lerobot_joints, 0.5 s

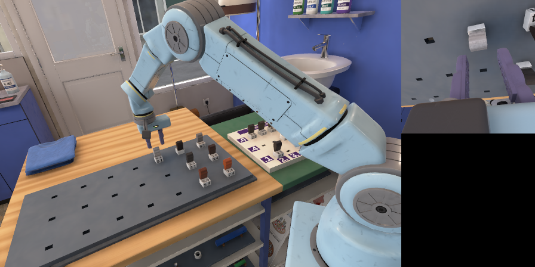R joints 10 50 -10 78 -6 62 0, 652 -172 98, 1 0 -100, -64 -77 -1, 34. Torso joints 572. Base. Camera 178 362 495, 41 -78 -48, -91 -41 -10
{"j1.pos": 10.4, "j2.pos": 50.2, "j3.pos": -10.4, "j4.pos": 77.7, "j5.pos": -6.3, "j6.pos": 61.6, "j7.pos": -0.2, "grip.pos": 47, "t1.pos": 572.2, "forward.pos": 0.0, "left.pos": 0.0, "turn_left.pos": 0.0}

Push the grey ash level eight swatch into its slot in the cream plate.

{"j1.pos": 10.9, "j2.pos": 54.9, "j3.pos": -9.5, "j4.pos": 78.5, "j5.pos": -3.6, "j6.pos": 55.0, "j7.pos": 1.3, "grip.pos": 47, "t1.pos": 572.2, "forward.pos": -0.1, "left.pos": -0.2, "turn_left.pos": 0.0}
